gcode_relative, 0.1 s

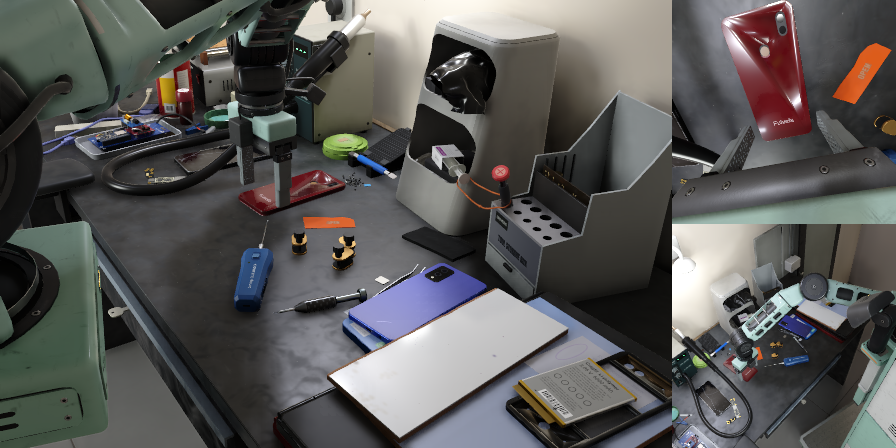R 537 439 28, 0 0 -100, 34 -94 0, 87. Camera 339 -526 493, 27 84 -47, 95 -31 0

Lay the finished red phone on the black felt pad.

G91 G1 X0.1 Y0.0 Z-1.9
